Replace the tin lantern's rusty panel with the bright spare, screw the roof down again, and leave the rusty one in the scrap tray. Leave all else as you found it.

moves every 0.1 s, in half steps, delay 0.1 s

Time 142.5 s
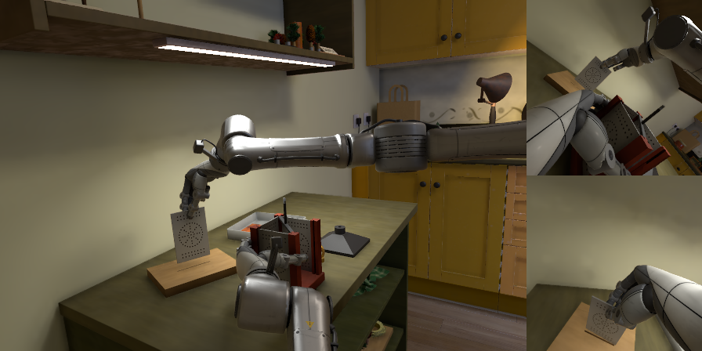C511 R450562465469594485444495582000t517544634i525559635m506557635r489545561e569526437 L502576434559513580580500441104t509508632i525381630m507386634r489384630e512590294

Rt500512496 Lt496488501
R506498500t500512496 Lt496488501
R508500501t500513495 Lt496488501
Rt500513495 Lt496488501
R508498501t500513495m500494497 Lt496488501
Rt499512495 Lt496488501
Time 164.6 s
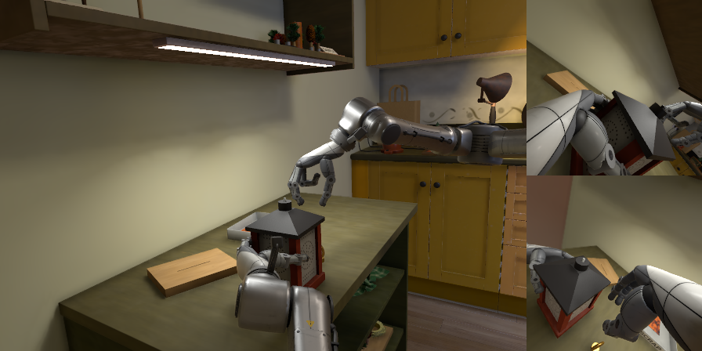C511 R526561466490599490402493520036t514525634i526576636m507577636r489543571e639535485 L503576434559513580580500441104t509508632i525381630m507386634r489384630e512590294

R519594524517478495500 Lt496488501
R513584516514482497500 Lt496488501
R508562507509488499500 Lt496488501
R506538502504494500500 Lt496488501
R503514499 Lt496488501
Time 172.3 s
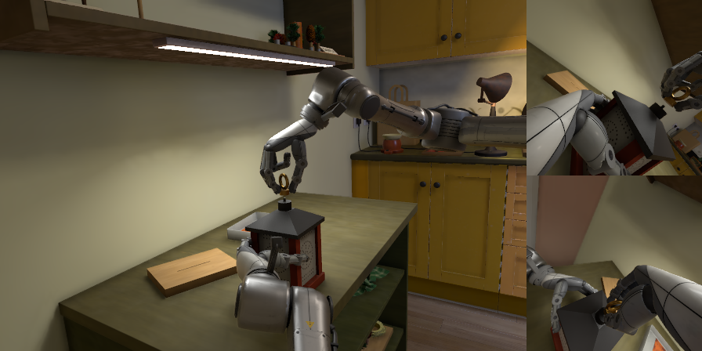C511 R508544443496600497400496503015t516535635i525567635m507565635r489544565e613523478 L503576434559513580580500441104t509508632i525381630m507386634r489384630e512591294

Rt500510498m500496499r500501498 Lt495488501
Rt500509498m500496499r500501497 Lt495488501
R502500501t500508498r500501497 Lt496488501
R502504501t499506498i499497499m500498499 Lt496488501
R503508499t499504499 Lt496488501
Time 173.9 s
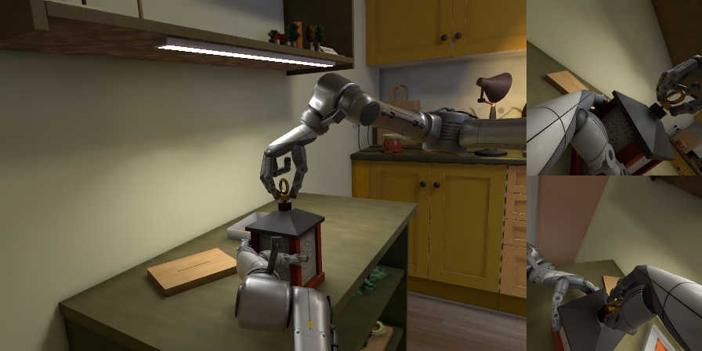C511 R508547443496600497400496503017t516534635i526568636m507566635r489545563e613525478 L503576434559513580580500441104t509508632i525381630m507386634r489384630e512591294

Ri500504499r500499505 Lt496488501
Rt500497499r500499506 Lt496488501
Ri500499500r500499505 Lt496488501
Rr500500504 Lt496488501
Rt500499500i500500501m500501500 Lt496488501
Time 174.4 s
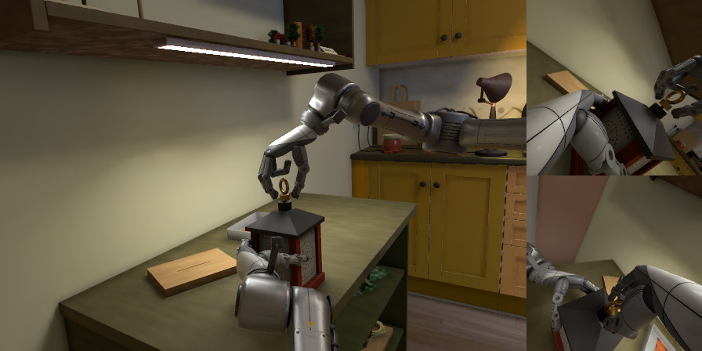C511 R508547443496600497400496503027t515529634i526573635m507572635r489544569e613525478 L503576434559513580580500441104t509508632i525381630m507386634r489384630e512591294

R500496500t499496500i500504500m500505500 Lt496488501
Rt499492500i500508500m500508500 Lt496488501
R496494499501500498500t498490500i500511500m500511500 Lt495488501
R492492497t498489500i500511500m500511500 Lt496488501
R491490497501500498500t498489500i500511500m500511500 Lt496488501
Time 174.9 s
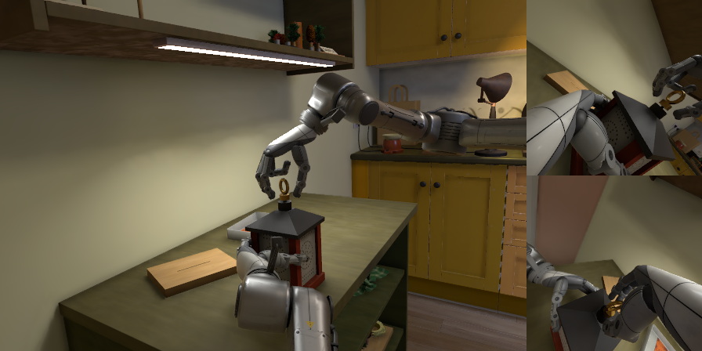C511 R507547443496600497400496503041t514522634i526579636m507580635r489544571e612524478 L503576434559513580580500441104t509508632i525381630m507386634r489384630e512591294

R491492497t498489500i500511500m500511500 Lt496488501
R490492498503500499500t498489500i500511500m500511500 Lt496488501
R490492498t498489500i500511500m500511500 Lt495488501
R490490498503500499500t498490500i500510500m500510500 Lt495488501
R492490499501500498500 Lt496488501
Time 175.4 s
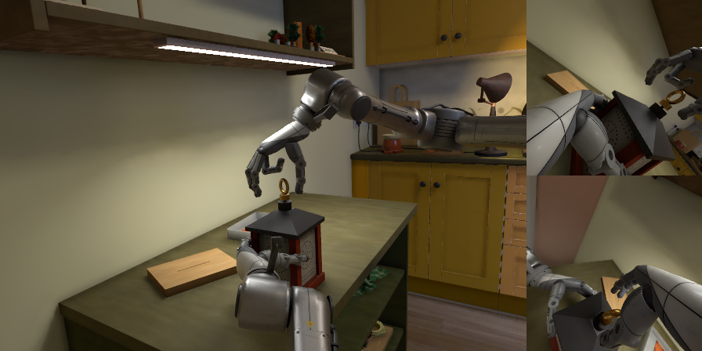C511 R504545443498600498400498503075t511506634i526597636m507597635r489544571e609522476 L503576434559513580580500441104t509508632i525381630m507386634r489384630e512591294

R490490498501500498500 Lt496488501
R490490498 Lt496488501
R491490497503500499500 Lt495488501
R492490497 Lt496488501
R494492498 Lt496488501
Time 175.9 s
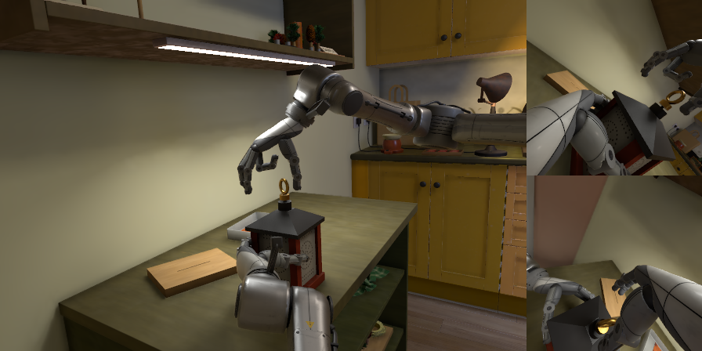C511 R501543442499600499400499503088t510499634i526603636m507603635r489544571e605520475 L503576434559513580580500441104t509508632i525381630m507386634r489384630e512591294

R496496499500500500500 Lt496488501
R498496499 Lt496488501
Lt495488501
Lt496488501
Lt496488501
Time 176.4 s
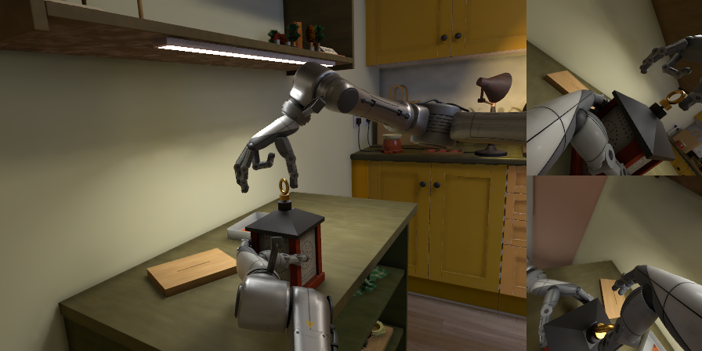C511 R500542442500600500400500503088t510499634i526603636m507603635r489544571e604519474 L503576434559513580580500441104t509508632i525381630m507386634r489384630e512591294

Lt496488501
R498498493 Lt495488501
R493498485500498500500 Lt495488501
R489498477 Lt496488501m500504500
R489498472500496500500 Lt496488501
R482498474500494500500 Lt496488501
R472498479500494500500t500501500 Lt496488501
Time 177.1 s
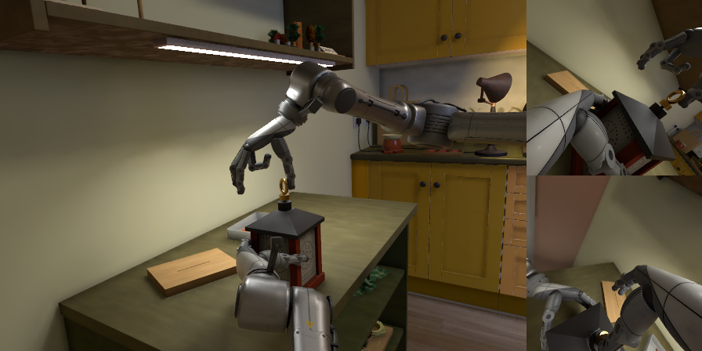C511 R497542439500600500400500501089t510498634i526603636m507603635r489544571e601519472 L502576434559513580580500441104t509508632i525381630m507386634r489384630e512591294

R465500496500494500500 Lt496488501
R468500512500494500500 Lt496488501
R481498529502494501500t501504500 Lt496488501
R497498537501494503500 Lt496488501
R517498536499494502500t500503500 Lt496488501
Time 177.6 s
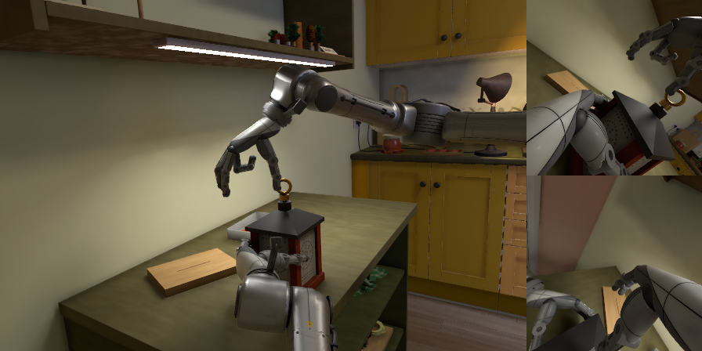C511 R490542439501600500400501496089t510498634i526603636m507603635r489544571e595518468 L502576434559513580580500441104t509508632i525381630m507386634r489384630e512591294

R532498529500492500500 Lt496488501
R541498511500492500500t500498500 Lt496488501
R541498492500494500500t499496500e527502519 Lt496488501
R536498473500494500500e519500513 Lt496488501
R523498460500494500500t499496499 Lt496488501
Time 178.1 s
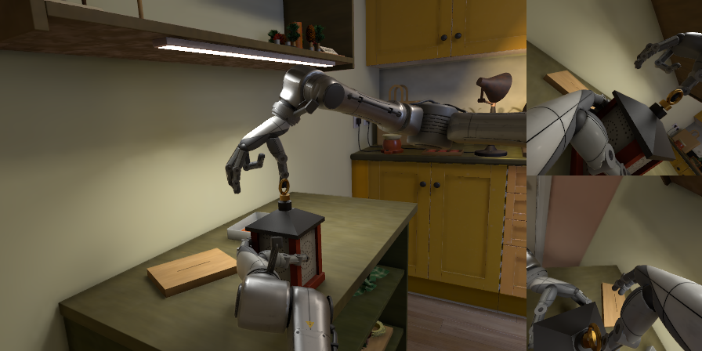C511 R496543444500600500401500490085t511502634i526603636m507603635r489544571e602519472 L503576434559513580580500441104t509509632i525381630m507386634r489384630e512591294

R506498455500494500500t499496499 Lt496488501
R486500457500494500500 Lt496488501
R472498471500492500500 Lt496488501
R464498487500492500500 Lt496488501
R468498507500494500500t500503501 Lt496488501
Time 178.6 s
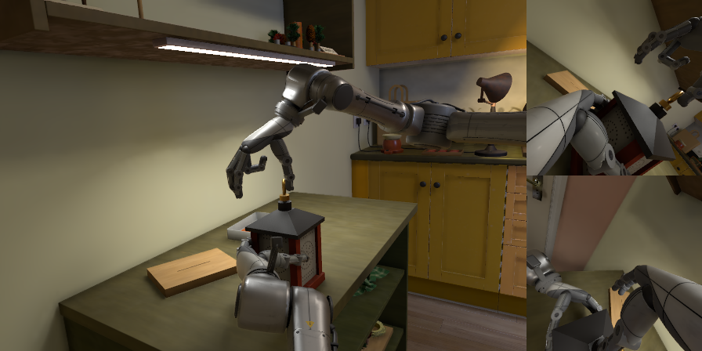C511 R496543435500600500401500484092t510495633i526603636m507603635r489544571e599519471 L502576434559513580580500441104t509508632i525381630m507386634r489384630e512591294

R475498523500494500500 Lt496488501
R491498535499494502500t501505501 Lt496488501i500511504
R507498539499494502500 Lt496488501
R524498532500494500500t500502500 Lt496488501
R538498518500494500500 Lt496488501
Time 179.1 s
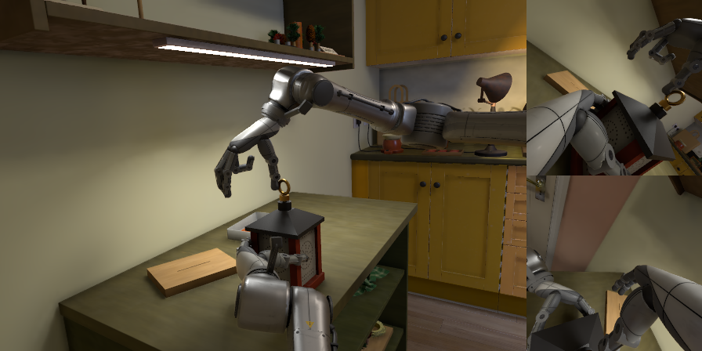C511 R491543440500600500402500478087t510500634i526603636m507603635r489544571e596519469 L502576434559513580580500441104t509508632i525381630m507386634r489384630e512591294

R543498499500494500500t500498500 Lt496488501
R541498481500492500500t499496499 Lt496488501
R528498464500492500500 Lt496488501
R512500455500494500500t499496499 Lt496488501
R494500457500494500500t500497500 Lt496488501
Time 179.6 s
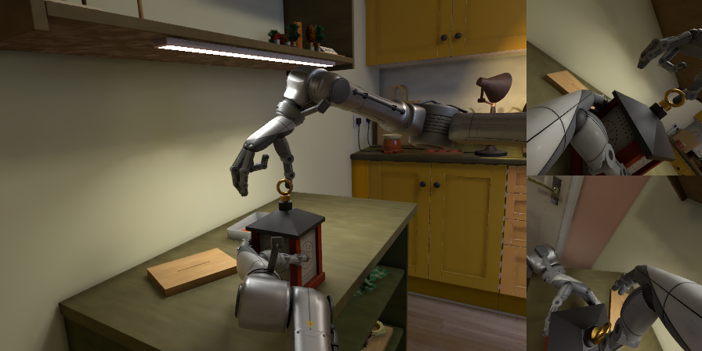C511 R499543439500600500404500472087t510500634i526603636m507603635r489544571e603520473 L503576434559513580580501440104t509508632i525381630m507386634r489384630e512591294

R479498465500494500500t500499500 Lt496488501
R469498480500494500500 Lt496488501
R465498498500494500500t500503501 Lt496488501
R472498517500494500500t501505501 Lt496488501
R484498532500494500500 Lt496488501
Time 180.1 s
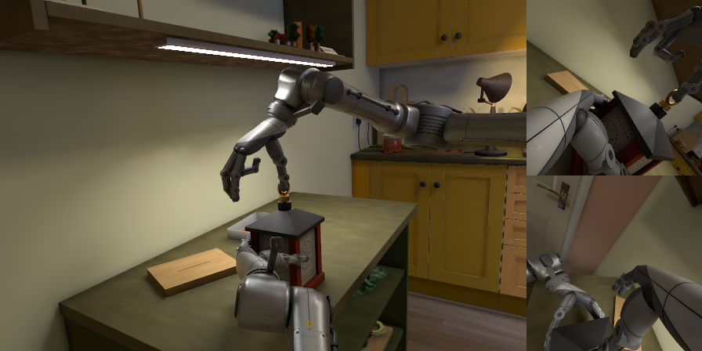C511 R493543433500600500406500467093t509494633i526603636m507603635r489544571e596520469 L502576434559513580580500441104t509508632i525381630m507386634r489384630e512591294

R501498539499494502500t501505501 Lt496488501
R518498537499492502500 Lt496488501
R534498523500492500500 Lt496488501
R544498508500494500500t500497499e528502523 Lt496488501
R543498488500494500500e525502518 Lt496488501
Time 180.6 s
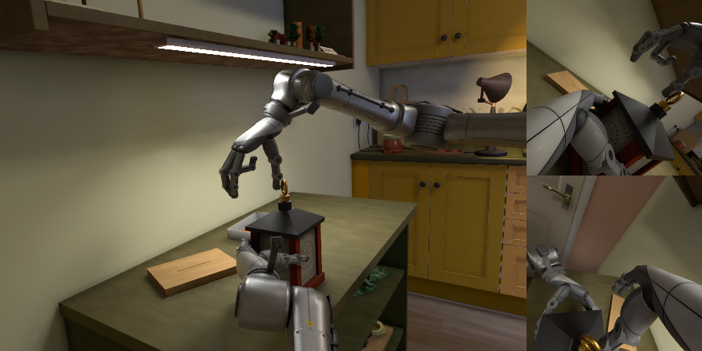C511 R494543440500600500408500461084t511503635i526603636m507603635r489544571e598520470 L503576434559513580580500441104t509508632i525381630m507386634r489384630e512591294

R534498470500494500500t499495499e514502509 Lt496488501
R520498458500492500500t499495499 Lt496488501
R502498454500492500500 Lt496488501
R485498460500494500500 Lt496488501
R472498473500494500500 Lt496488501
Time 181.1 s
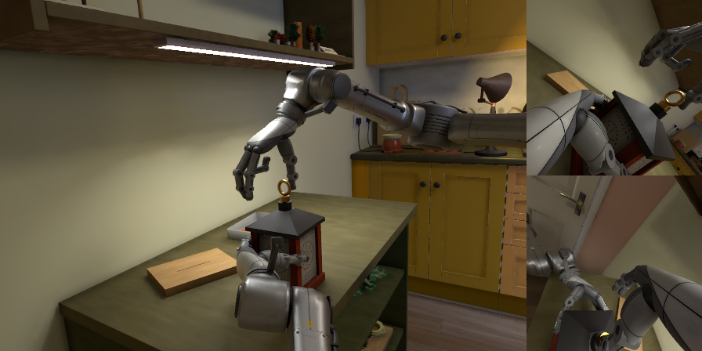C511 R500543434500600500410500456091t510496633i526603636m507603635r489544571e601520472 L503576434559513580580500440104t509508632i525381630m507386634r489384630e512591294

R466498494500494500500 Lt496488501
R468500512500494500500t500502501 Lt496488501
R479500528500494500500t500503501 Lt496488501
R494498538500494500500 Lt496488501
R512496536499494502500t500502500 Lt496488501
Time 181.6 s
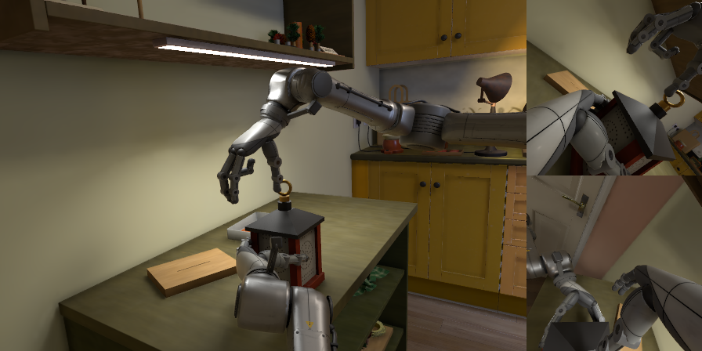C511 R492543433500600500413500451089t510498634i526603636m507603635r489544571e594519467 L502576434559513580580500441104t509508632i525381630m507386634r489384630e512591294

R529498530499494502500 Lt496488501
R542498513500492500500t500498500 Lt496488501
R546500496501492498500t499496499 Lt496488501
R539498476500494500500t499496499 Lt496488501
R527498461500494500500t499496499 Lt496488501
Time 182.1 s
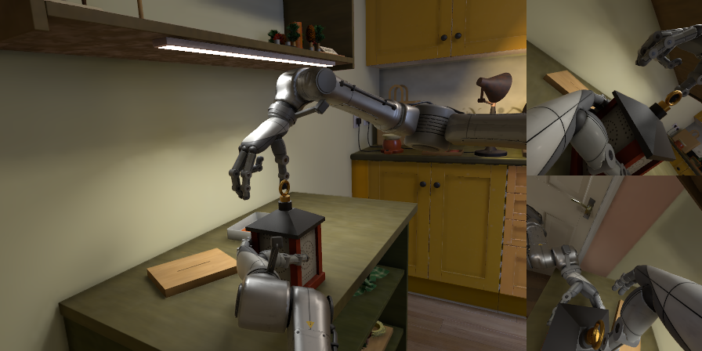C511 R499543438500600500416500446086t510501634i526603636m507603635r489544571e600520471 L503576434559513580580500440104t509508632i525381630m507386634r489384630e512591294

R510498457500494500500 Lt496488501
R492498459500494500500 Lt496488501
R477498470500494500500 Lt496488501
R467498486500494500500t500503501 Lt496488501
R469498503500494500500t501505501 Lt496488501
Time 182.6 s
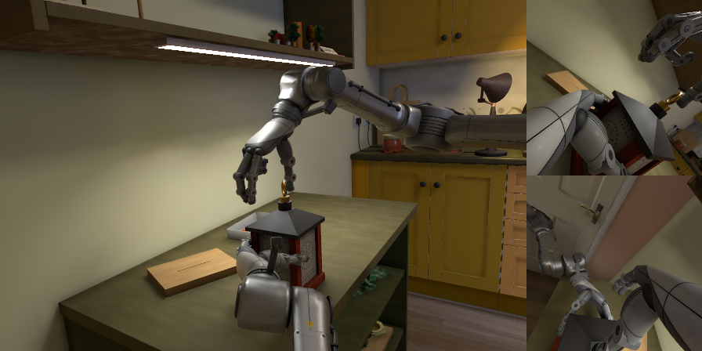C511 R499543429500600500419500441093t509494633i526603636m507603635r489544571e598521470 L502576434559513580580500441104t509508632i525381630m507386634r489384630e512591294

R478498513500494500500 Lt496488501
R490498516t501505501 Lt496488501
Lt496488501
Rt500501500 Lt496488501
Rt500499500 Lt496488501
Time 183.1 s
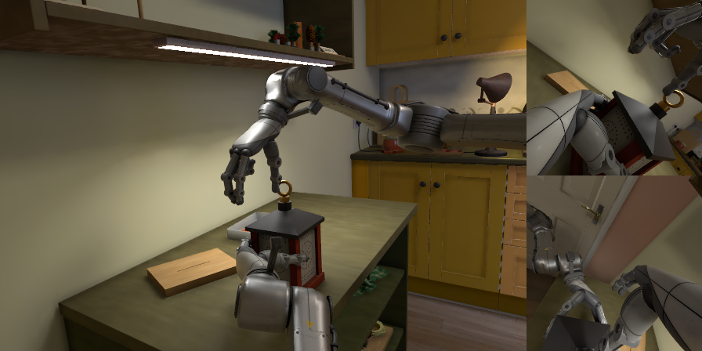C511 R494543431500600500421500438086t510501634i526603636m507603635r489544571e593520466 L502576434559513580580500441104t509508632i525381630m507386634r489384630e512591294

Rt500498500 Lt496488501
R504498501500496500500 Lt496488501
R502498505500490500500t500498499 Lt496488501
R505498508499482502500t500497499 Lt496488501
R508498512499478502500 Lt496488501
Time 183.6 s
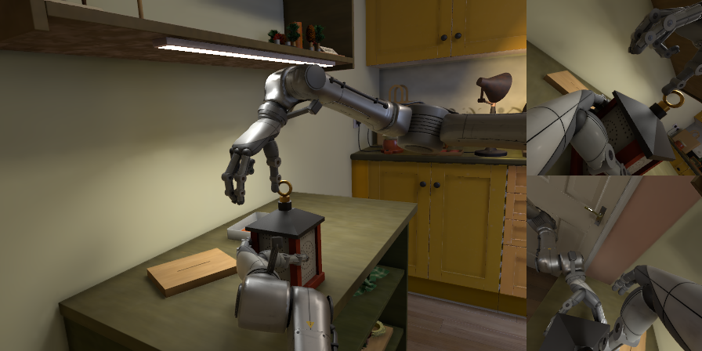C511 R494543432500600500424500435086t510501634i526603636m507603635r489544571e593520466 L503576434559513580580500441104t509508632i525381630m507386634r489384630e512591294

R519500513500472500500t499496499 Lt496488501
R527498514500466500500e496494499 Lt496488501
R537498509500464500500t499496499 Lt496488501
R545498504500464500500 Lt496488501
R549498495501464498500t499497500 Lt496488501
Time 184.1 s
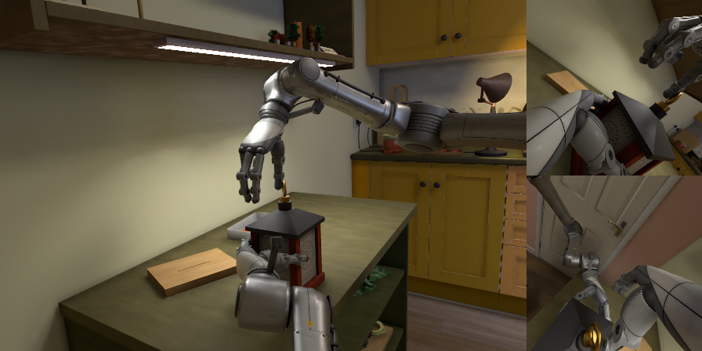C511 R499543435499600500445500416088t510499633i526603636m507603635r489544571e593519466 L503576434559513580580500441104t509508632i525381630m507386634r489384630e512591294

R547498488501464498500 Lt496488501
R539498480501466498500 Lt496488501
R532498478498472499500i500501500m500499500 Lt496488501
R521498484498482499500i500497500m500496500 Lt496488501
Ri500494500m500492500 Lt496488501i499511503
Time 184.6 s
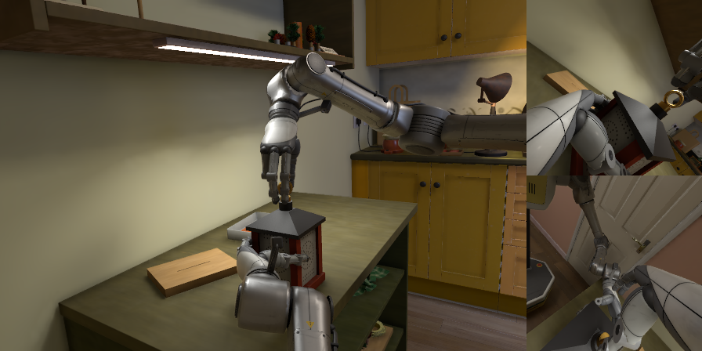C511 R509543431499600500471500404094t509493633i526604636m507603635r489544571e594521467 L503576434559513580580501440104t509509632i526381630m507386634r489384630e512591294

R508500503501498498500i500490500m500490500 Lt497488501
R507498509i500489500m500489500 Lt497488501
R505500515i500490500m500489500 Lt497488501
R501502520i500490500m500489500 Lt496488501m500505501
R497506525t500501500i500490500m500489500 Lt496488501
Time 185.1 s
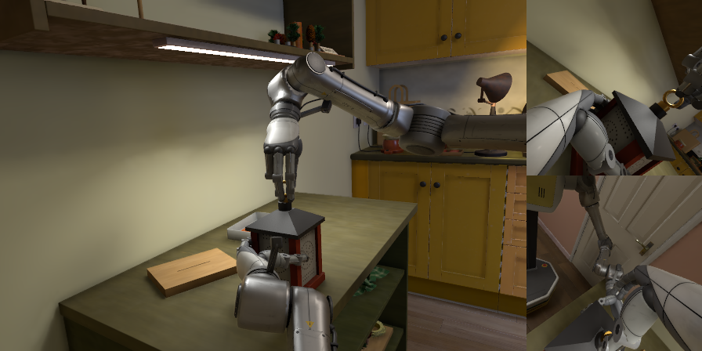C511 R510544433500600500474500404077t510496633i526589636m507588635r489544571e595521467 L503576434559513580580500440104t509508632i525382630m507386634r489384630e512591294

R495508526i500489500m500495500 Lt496488501
R495508526i500494500m500495500 Lt496488501
R495508526t500502501i500499500m500499500 Lt496488501
R495508524t500509501i500497499m500496499r500500499 Lt496488501
R496508522t500503500i500498500m500498500r500499500 Lt496488501
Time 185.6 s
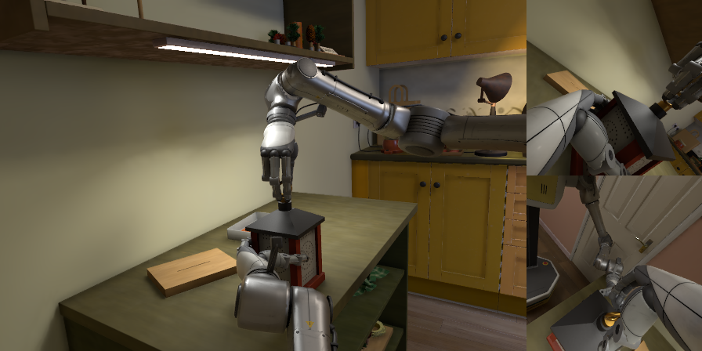C511 R508546440500600500473500404065t510497634i526579636m507579635r489544571e594521467 L503576434559513580580500440104t509509632i525382630m507386634r489384630e512591294

R499508515t501504500i500498500 Lt496488501
R502506507t501504499r500500501 Lt496488501
R503506503t501509500 Lt496488501
Rt502511500 Lt496488501
Rt502511500 Lt496488501
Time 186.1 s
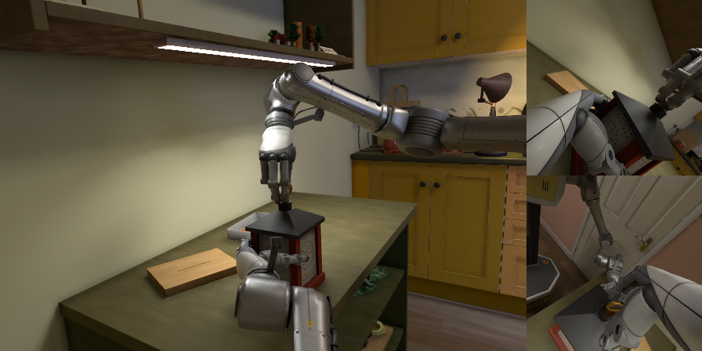C511 R507548443500600500473500404053t512507634i526577636m507577635r489543572e594522467 L503576434559513580580500440104t509509632i525382630m507386634r489384630e512591294

Rt502511500i500499500m500499500 Lt496488501
Rt502511500i500496500m500496500 Lt496488501
R503500499t502511500i500492500m500492500 Lt496488501
Rt502511500i500490500m500490500 Lt496488501
Rt502511500i500494500m500495500 Lt496488501
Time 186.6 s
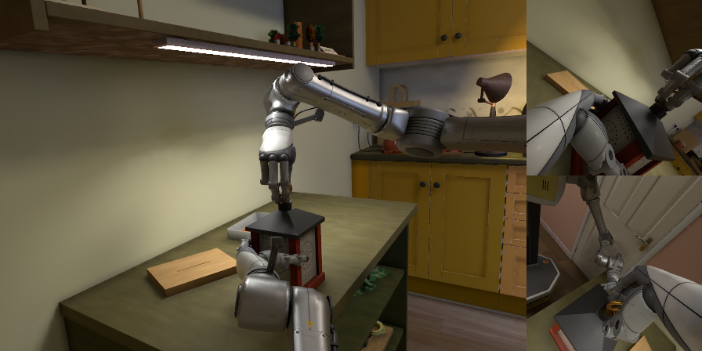C511 R507549443500600500473500404031t514524634i526571636m507571635r489544572e594522467 L503576434559513580580500440104t509509632i525382630m507386634r489384630e512591294

Rt502510500i500495500m500495500 Lt496488501
Rt500501499i499497499m500498499r500500499 Lt496488501
Rt500505498i499494498m500495498r500500497 Lt496488501
Rt500512495i498491497m499492496 Lt496488501
Rt501513496r500500497 Lt496488501
Rt500514496i499492497m499491496r500500497 Lt496488501
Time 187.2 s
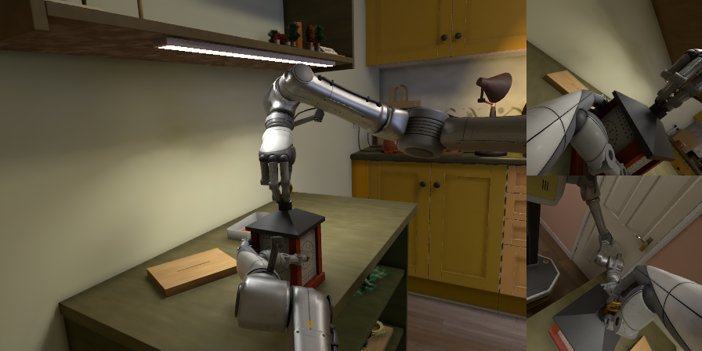C511 R507549442500600500473500404016t516534633i525565635m507566635r489544569e594522467 L503576434559513580580500441104t509509632i525382630m507386634r489384630e512591294

Rt500509498i499493498m500495498r500500497 Lt496488501
Rt500509498i499491498m500496500r500500497 Lt496488501
Rt500509498r500501497 Lt496488501
Rt500510497i498490497m500495499r500501497 Lt496488501
R503498499500502500500t500511497i498489497m500494498r500501497 Lt496488501
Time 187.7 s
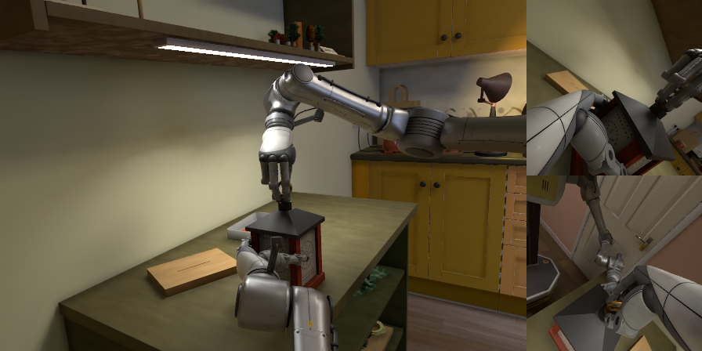C511 R507549443500600500473500404013t516535633i526565636m506562635r489544565e594522467 L503576434559513580580500441104t509509632i525382630m507386634r489384630e512591294

R503498499500532500500t500512497r500501497 Lt496488501
R504498501500574500500t500512497e559510543 Lt496488501
R506498502500602500500t500513496r500501498 Lt496488501
R506498502499610502500t500513496r500501499 Lt496488501
R504498500501610503500t500511497 Lt496488501
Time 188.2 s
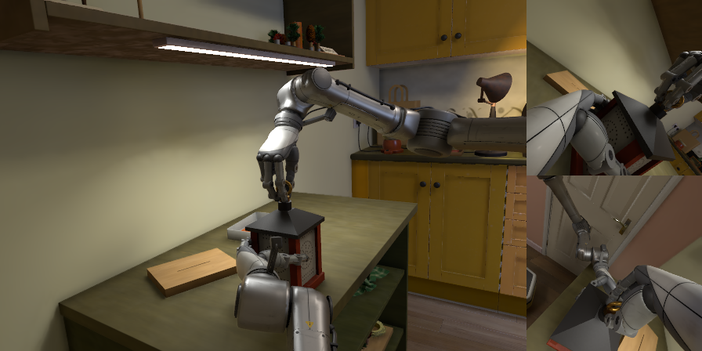C511 R507548443501600500436501423012t516534634i526564636m506562635r489546561e603523473 L503576434559513580580500441104t509508632i525382630m507386634r489384630e512591294

R503498497501610503500t500511497i498491497m500496498 Lt496488501
R501500496499610502500t500509498m500496499 Lt496488501
R501498496499612502500t500508498i498492497m500497499 Lt496488501
R502498494501612503500t500507498i498493497m500498499 Lt496488501
R502498494502612501500t500506498i498494498m500501500 Lt496488501
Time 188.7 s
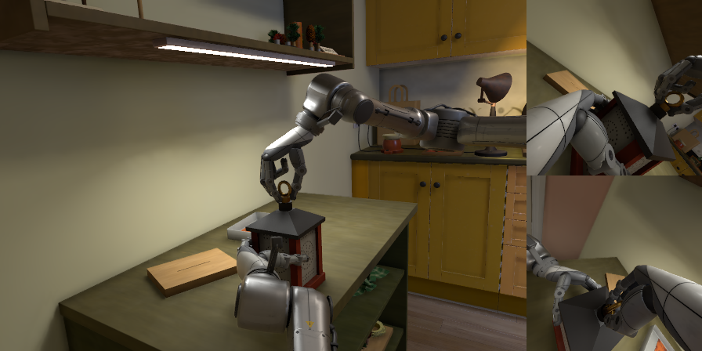C511 R507549443501600499400501509012t516533634i527563636m506560635r489546560e610522477 L503576434559513580580500440104t509509632i525382630m507386634r489384630e511591294

R501498498502582501500t500505499i499496499m500499500 Lt496488501
R501496498502540501500t501508498m500497499r500500501 Lt496488501
Rt501514496i499496498m500493497 Lt496488501
Rt501514496m500493497 Lt496488501
R504498501t501513497i499496499m500493498 Lt497489501i500509503m500504500r500507502
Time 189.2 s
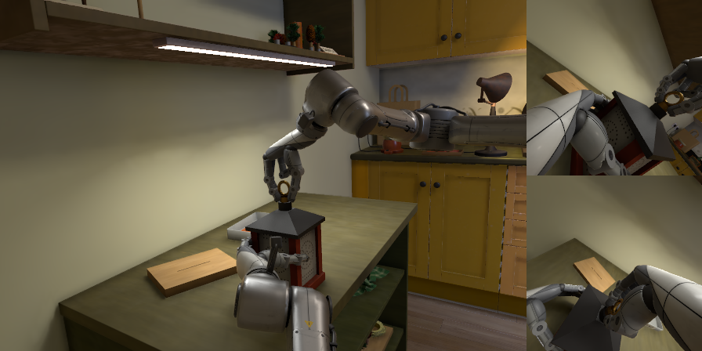C511 R507549442500600500420500560013t516532634i526560635m507564635r489546561e602521473 L503576434559513579580500440104t509509632i525382630m507386634r489384630e511591294

Rt500505499i499498500m500497499 Lt499495501i500504502m500502501r500503501
Rt500499500i500500501m499500500 Lt500501500i499500500m500499500r500500499
Rt500499500i500501500m500501500 Li500500499
Rt500499500m500501500 Li500500499m500499499r500499499
Rt500499500i500502500m500501500 Lt500499500i500499499
